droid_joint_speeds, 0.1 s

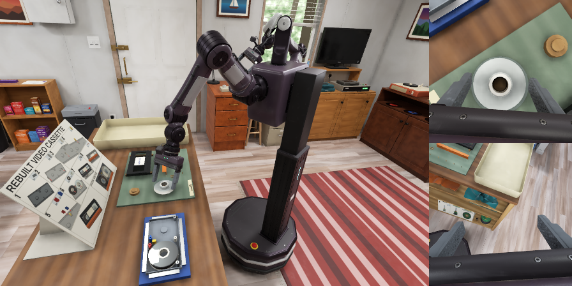R joints 130 68 -65 146 -65 32 -62, 324 -47 388, 40 59 -71, 92 -28 29, 110. L joints 8 132 -65 121 -37 -10 26, 174 640 47, -11 42 -90, 97 26 0, 85. Torso joints 728. Base. Camera -420 1036 642, 56 -66 -50, -75 -66 4

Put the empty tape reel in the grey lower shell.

[0.00, 0.00, 0.00, 0.00, 0.00, 0.00, 0.01, 0.00, 0.16, 0.28, -0.19, -0.02, 0.04, 0.30, -0.06, 0.31, 0.000, 0.000, 0.000, 0.00]
